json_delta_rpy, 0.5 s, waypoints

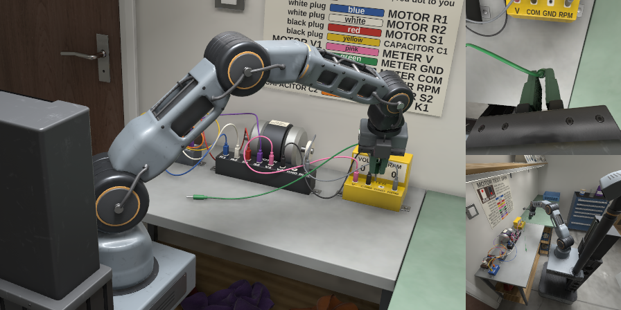R 515 -367 955, 28 8 -96, 29 -96 1, 10. Base. Camera -679 -585 1492, 82 39 -41, 44 -90 3

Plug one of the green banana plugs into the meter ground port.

{"arm": {"position": {"x": 80.7, "y": 2.6, "z": -52.3}, "rotation": {"roll": 4.7, "pitch": -14.5, "yaw": -15.4}, "grip": 0.00}, "base": {"forward": 0.1, "left": 0.0, "turn_left": 0.0}}
